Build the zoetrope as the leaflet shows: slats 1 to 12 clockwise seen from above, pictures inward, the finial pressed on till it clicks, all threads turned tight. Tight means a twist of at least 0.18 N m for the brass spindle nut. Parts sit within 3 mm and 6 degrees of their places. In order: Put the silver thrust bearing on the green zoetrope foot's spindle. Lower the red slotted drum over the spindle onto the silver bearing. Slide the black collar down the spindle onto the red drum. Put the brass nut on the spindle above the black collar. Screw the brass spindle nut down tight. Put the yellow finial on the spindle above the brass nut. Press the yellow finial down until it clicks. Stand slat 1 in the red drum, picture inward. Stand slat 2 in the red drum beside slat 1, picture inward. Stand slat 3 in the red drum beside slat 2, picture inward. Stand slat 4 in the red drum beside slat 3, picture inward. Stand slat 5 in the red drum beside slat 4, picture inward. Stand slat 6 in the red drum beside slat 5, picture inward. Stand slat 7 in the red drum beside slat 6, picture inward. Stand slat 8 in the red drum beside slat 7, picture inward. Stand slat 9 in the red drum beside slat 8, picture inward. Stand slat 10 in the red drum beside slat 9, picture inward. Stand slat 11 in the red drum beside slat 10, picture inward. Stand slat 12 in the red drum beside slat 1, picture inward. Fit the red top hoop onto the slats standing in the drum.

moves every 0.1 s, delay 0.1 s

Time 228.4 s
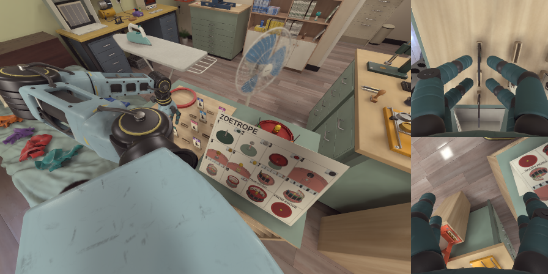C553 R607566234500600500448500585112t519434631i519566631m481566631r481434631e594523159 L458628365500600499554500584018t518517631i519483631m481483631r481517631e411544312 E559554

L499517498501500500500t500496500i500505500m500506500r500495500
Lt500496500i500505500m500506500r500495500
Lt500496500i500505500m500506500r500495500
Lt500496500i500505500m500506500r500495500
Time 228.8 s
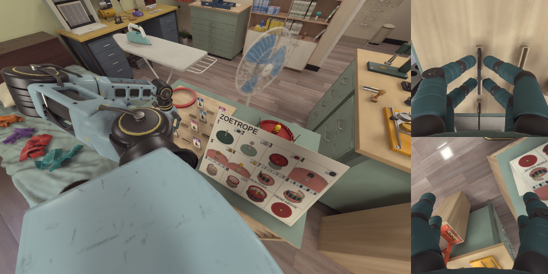C553 R607566233500600500448500585112t519434631i519566631m481566631r481434631e594523159 L458635365500600500554500584008t518512631i519488631m481490631r481512631e412545314 E559554

Lt500496501i500505500m500501500r500499500
Lt500499500i500501499m500502499r500498499
Lt500495497i500510495m500512494r500489495
Lt500489493i500519489m500521488r500479489
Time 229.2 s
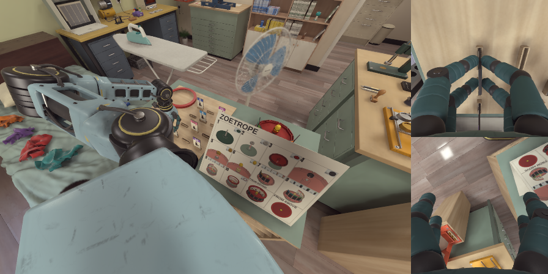C553 R607566234500600500448500585112t519434631i519566631m481566631r481434631e594523159 L458635365500600500554500584001t518509632i519491632m481492632r481510632e412545314 E559554

Lt500484491i500525485m500527484r500474485
L500498499t500485492i500523486
L500488499t500486493i500523487m500525485
L501477499
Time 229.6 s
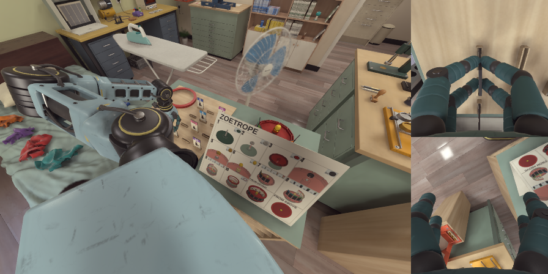C553 R607566233500600500448500585112t519434631i519566631m481566631r481434631e594523159 L458635365500600500554500584000t518508630i519493630m481494631r481508631e412545314 E559554

L504463501500498500500
L510453503500496500500e499497496
L523451508500492500500e503501506
L537454512500487500500
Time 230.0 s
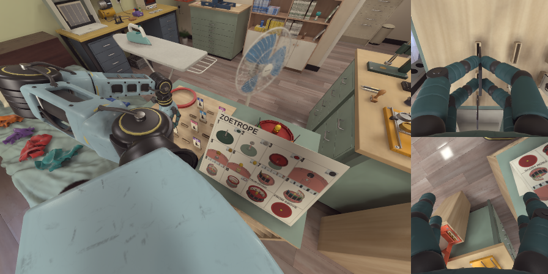C553 R607566234500600500448500585112t519434631i519566631m481566631r481434631e594523159 L459626365500600500553500585000t518508630i519494630m481494631r481508631e411544312 E559554

L552461516500483500500
L562468518500480500500
L568476518499478500500
L572482517500477500500
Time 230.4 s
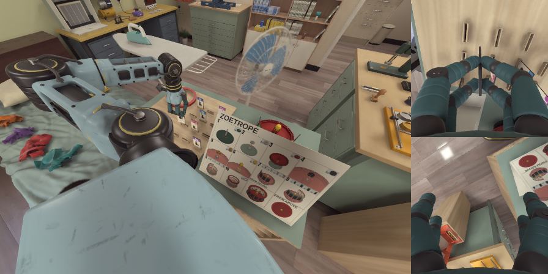C553 R607565233500600500448500585112t519434631i519566631m481566631r481434631e594523159 L472613370500600500540500592000t518508630i519494630m481494631r481508631e415544320 E559554

L573486516500476500500
L574488514500476500500
L575489512500476499500
L575489510501476499500
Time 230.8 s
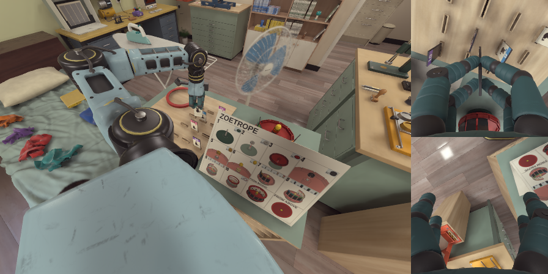C553 R606565233500600500448500585112t519434631i519566631m481566631r481434631e593523159 L494608376499600499516501599000t518508630i519494630m481494631r481508631e429546336 E559554

L576489508501475499500
L576488506501475500500e565507530
L576488504501475500500e567504525
L576487502501476499500e570501519
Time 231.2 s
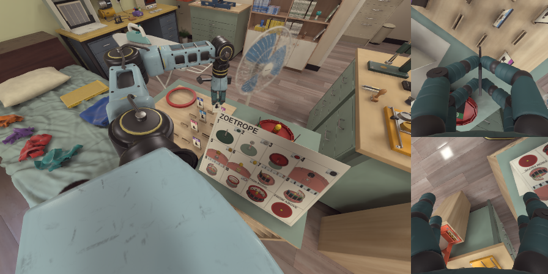C553 R606566233500600500448500585112t519434631i519566631m481566631r481434631e593523159 L520605379499600499486501599000t518508630i519494630m481494631r481508631e453551350 E559554

L575487500502476499500e571500513
L575487499502476499500
L575487497501476500500
L574488495501476499500
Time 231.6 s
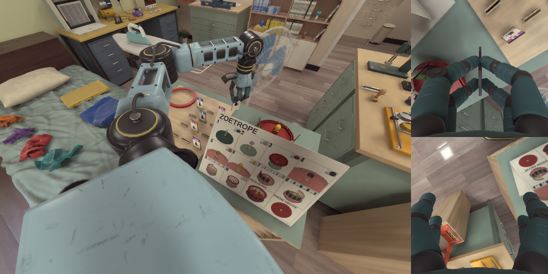C553 R606566233500600500448500585112t519434631i519566631m481566631r481434631e593523159 L540602380499600499464501593000t518508630i519494630m481494631r481508631e469551353 E559554

L569489493501478499500
L560493493502481499500
L545504494502486499500
L530518496501490499500
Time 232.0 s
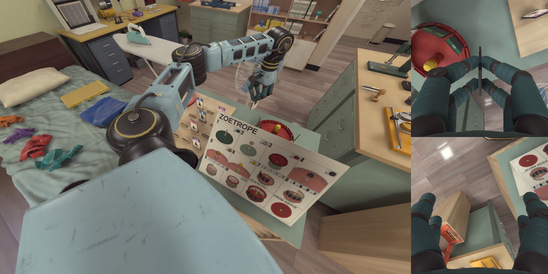C553 R606566233500600500448500585112t519434631i519566631m481566631r481434631e593523159 L562599378499600499443501582000t518508630i519494630m481494631r481508631e491550351 E559554

L516536498
L506549500
L501549500
L499541501
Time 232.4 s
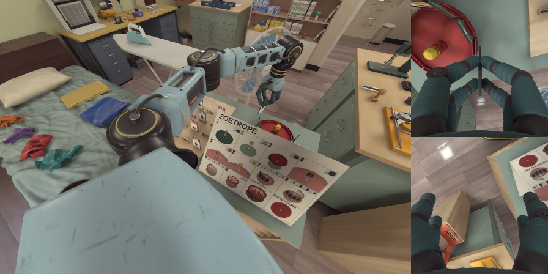C553 R606566233500600500448500585112t519434631i519566631m481566631r481434631e593523159 L570607377500600499436500577000t518508630i519494630m481494631r481508631e499553348 E559554

L498526500
L498514499
hold
L499502499
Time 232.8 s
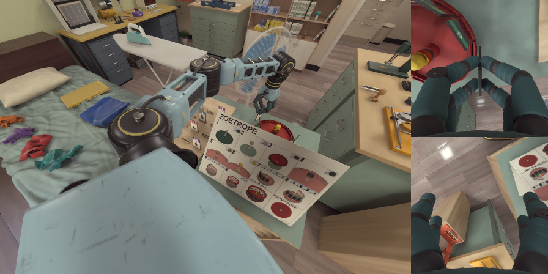C553 R606566233500600500448500585112t519434631i519566631m481566631r481434631e593523158 L570617377500600499436500577000t518508630i519494630m481494631r481508631e499557347 E559554

hold
hold
hold
hold
L500499497
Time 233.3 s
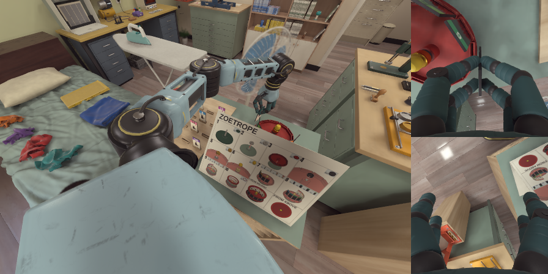C553 R606566233500600500448500585112t519434631i519566631m481566631r481434631e593523159 L570618377500600500436500577000t518508630i519494630m481494631r481508631e499557347 E559554

L501500495501500499500
L502501493
L502501492501501499500
L502501492
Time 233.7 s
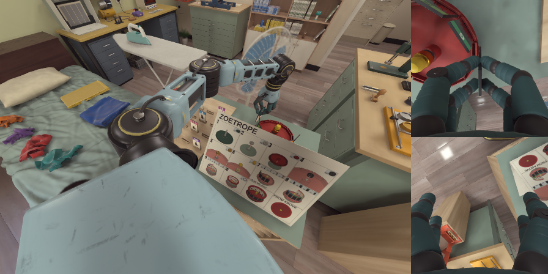C553 R606566233500600500448500585112t519434631i519566631m481566631r481434631e593523159 L571618376501600500436500577000t518508630i519494630m481494631r481508631e499558348 E559554

L502502493
L502503493500501499500
L502504494
L501505495i500522488r500474485
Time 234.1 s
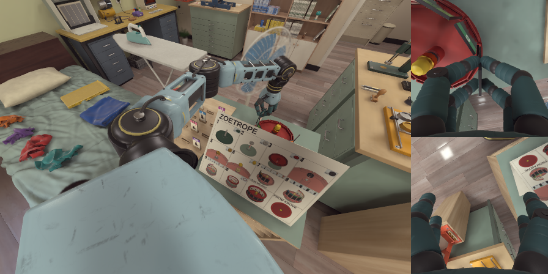C553 R606566233500600500448500585112t519434631i519566631m481566631r481434631e593523159 L572619374501600501437500578000t518508630i519494630m481494631r481508631e499558348 E559554

L500506497500500499500
L499507498
L499507499
L499507499
